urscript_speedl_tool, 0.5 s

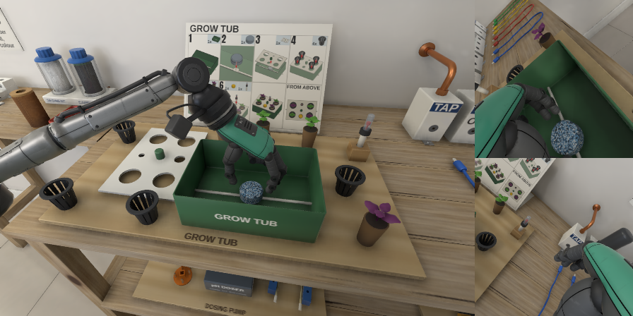R 358 99 191, 0 100 0, 10 0 100, 96, tips 15 -12 123, 21 106 124, 4 106 125, -13 107 122, -28 104 102. L 22 326 323, 0 100 1, -98 -1 20, 57, tips 15 -11 124, 24 -83 125, 6 -83 125, -10 -40 66, -21 -39 60. Base. Head 6 29. Camera 390, -1 63 77, 100 2 0

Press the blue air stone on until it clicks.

speedl(in_tool([0.000, 0.000, 0.000, 0.00, 0.00, 0.00]), a=5) # right
rq_move(0) # right
set_thumb([0.000, 0.000, 0.000]) # right
set_index([0.000, 0.000, 0.000]) # right
set_middle([0.000, 0.000, 0.000]) # right
set_ring([0.000, 0.000, 0.000]) # right
set_little([0.000, 0.000, 0.000]) # right
speedl(in_tool([0.000, 0.000, 0.032, 0.00, 0.00, 0.00]), a=5) # left
rq_move(147) # left
set_thumb([0.000, -0.016, 0.000]) # left
set_index([0.000, 0.018, 0.000]) # left
set_middle([0.000, 0.019, 0.000]) # left
set_ring([0.000, 0.000, 0.000]) # left
set_little([0.000, 0.000, 0.000]) # left
set_base([0.000, 0.000, 0.000])
set_head([0.00, 0.00])
